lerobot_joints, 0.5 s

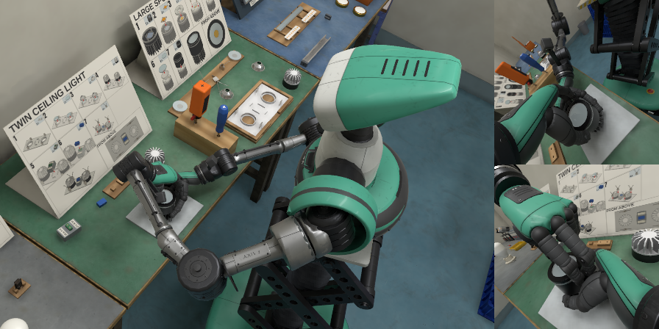R joints 12 20 -44 107 8 -31 82, 448 89 34, 12 85 -52, 99 -14 0, 55, tips 18 9 124, 24 79 125, 6 79 125, -10 43 56, -22 42 51. L joints 67 38 -69 87 104 -84 -80, 447 87 85, 0 0 -100, 54 84 0, 63, tips 16 -7 125, 23 -87 125, 5 -85 126, -10 -43 56, -22 -42 51. Torso joints 270. Base. Camera 208 972 1384, 3 -64 -77, -95 -26 18
{"right_j1.pos": 11.6, "right_j2.pos": 20.4, "right_j3.pos": -44.1, "right_j4.pos": 107.0, "right_j5.pos": 8.0, "right_j6.pos": -31.4, "right_j7.pos": 81.7, "right_grip.pos": 58, "right_thumb_x.pos": 18.2, "right_thumb_y.pos": 8.7, "right_thumb_z.pos": 123.6, "right_index_x.pos": 23.7, "right_index_y.pos": 78.5, "right_index_z.pos": 124.9, "right_middle_x.pos": 5.9, "right_middle_y.pos": 79.5, "right_middle_z.pos": 124.6, "right_ring_x.pos": -9.7, "right_ring_y.pos": 42.9, "right_ring_z.pos": 55.9, "right_little_x.pos": -21.9, "right_little_y.pos": 41.8, "right_little_z.pos": 51.0, "left_j1.pos": 67.4, "left_j2.pos": 37.8, "left_j3.pos": -68.9, "left_j4.pos": 86.7, "left_j5.pos": 104.4, "left_j6.pos": -83.8, "left_j7.pos": -79.6, "left_grip.pos": 66, "left_thumb_x.pos": 15.8, "left_thumb_y.pos": -7.5, "left_thumb_z.pos": 124.5, "left_index_x.pos": 22.8, "left_index_y.pos": -86.9, "left_index_z.pos": 125.3, "left_middle_x.pos": 4.5, "left_middle_y.pos": -84.6, "left_middle_z.pos": 125.5, "left_ring_x.pos": -10.3, "left_ring_y.pos": -43.1, "left_ring_z.pos": 56.3, "left_little_x.pos": -21.9, "left_little_y.pos": -41.6, "left_little_z.pos": 50.8, "t1.pos": 269.9, "forward.pos": 0.0, "left.pos": 0.0, "turn_left.pos": 0.0}

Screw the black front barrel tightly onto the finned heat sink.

{"right_j1.pos": 11.9, "right_j2.pos": 20.6, "right_j3.pos": -44.3, "right_j4.pos": 107.0, "right_j5.pos": 8.4, "right_j6.pos": -31.3, "right_j7.pos": 81.6, "right_grip.pos": 86, "right_thumb_x.pos": 15.1, "right_thumb_y.pos": -4.0, "right_thumb_z.pos": 123.7, "right_index_x.pos": 23.7, "right_index_y.pos": 94.6, "right_index_z.pos": 124.9, "right_middle_x.pos": 6.0, "right_middle_y.pos": 95.0, "right_middle_z.pos": 124.6, "right_ring_x.pos": -9.6, "right_ring_y.pos": 38.6, "right_ring_z.pos": 63.2, "right_little_x.pos": -20.9, "right_little_y.pos": 38.9, "right_little_z.pos": 58.9, "left_j1.pos": 68.6, "left_j2.pos": 38.4, "left_j3.pos": -67.8, "left_j4.pos": 88.0, "left_j5.pos": 105.1, "left_j6.pos": -85.1, "left_j7.pos": -77.7, "left_grip.pos": 90, "left_thumb_x.pos": 14.8, "left_thumb_y.pos": 2.2, "left_thumb_z.pos": 124.6, "left_index_x.pos": 24.1, "left_index_y.pos": -100.6, "left_index_z.pos": 125.1, "left_middle_x.pos": 6.5, "left_middle_y.pos": -97.4, "left_middle_z.pos": 125.5, "left_ring_x.pos": -10.2, "left_ring_y.pos": -39.3, "left_ring_z.pos": 63.8, "left_little_x.pos": -21.2, "left_little_y.pos": -38.8, "left_little_z.pos": 57.9, "t1.pos": 269.9, "forward.pos": 0.1, "left.pos": -0.1, "turn_left.pos": 0.0}
